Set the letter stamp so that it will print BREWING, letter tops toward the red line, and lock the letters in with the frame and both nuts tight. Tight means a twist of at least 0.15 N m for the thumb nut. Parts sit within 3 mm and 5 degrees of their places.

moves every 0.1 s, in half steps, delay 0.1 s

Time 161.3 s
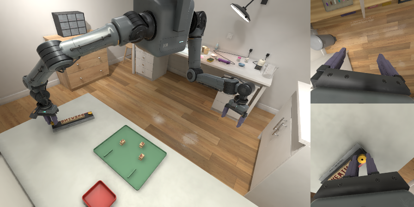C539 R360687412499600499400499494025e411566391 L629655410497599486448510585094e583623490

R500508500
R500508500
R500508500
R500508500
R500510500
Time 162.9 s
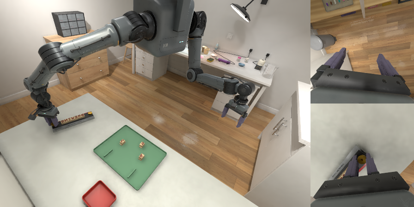C539 R360689412500600499403500522025e410568393 L629655410496599486448510585094e583623490

R500504500500598500500
R500504500500598500500
R497500500500598500500
R499500499500598500500
R499500499500598500500
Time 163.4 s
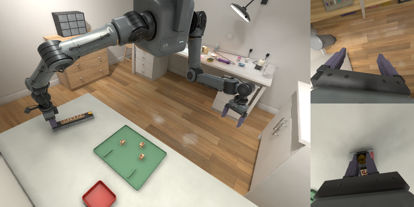C539 R360690412500600500451500587025e410567394 L629655410496599486448510585094e583623490

R499500499500598500500
R497500500500598500500
R497498500500600500500
R497498500500598500500e501500499
R497500500500598500500
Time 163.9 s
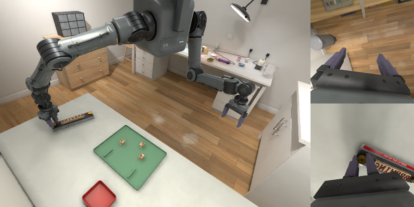C539 R360690412500600500543500590025e409565395 L630655410497599486448510585094e583623490

R499500499500598500500
R497500500500598500500
R497500500500598500500
R497500500500596500500
R497498500500582500500
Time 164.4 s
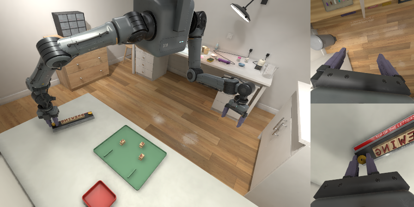C539 R360690412500600500598500519025e408565395 L629655410497599486448510585094e583623490

R499498499500564500500
R499500499500536500500
hold
hold
hold
